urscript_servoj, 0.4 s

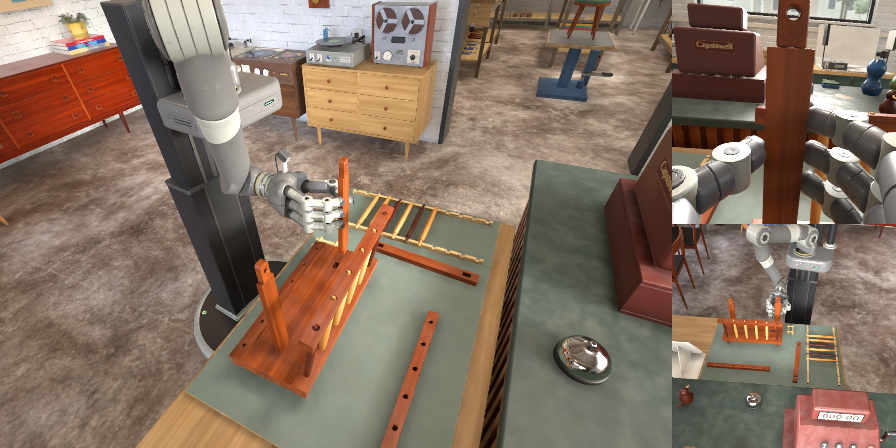R joints 38 67 2 142 6 -138 119, 507 -85 1049, 99 13 -3, 13 -99 2, 26, tips 0 -25 175, 30 24 177, 0 24 177, -30 24 178. Torso joints 921. Base. Camera 856 -586 1500, -45 63 -64, 83 55 -5
servoj([0.6584, 1.1777, 0.0334, 2.4866, 0.0968, -2.4127, 2.0737])
rq_move(211)
set_thumb([0.000, -0.025, 0.175])
set_index([0.030, 0.024, 0.177])
set_middle([0.000, 0.024, 0.177])
set_ring([-0.030, 0.024, 0.178])
set_torso([0.921])
set_base([0.000, 0.000, 0.0000])

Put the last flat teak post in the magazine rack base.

servoj([0.7225, 1.2362, -0.0156, 2.4245, 0.0220, -2.4565, 2.1198])
rq_move(236)
set_thumb([0.000, -0.005, 0.167])
set_index([0.030, 0.013, 0.174])
set_middle([0.000, 0.013, 0.174])
set_ring([-0.030, 0.011, 0.174])
set_base([0.000, 0.000, 0.0002])
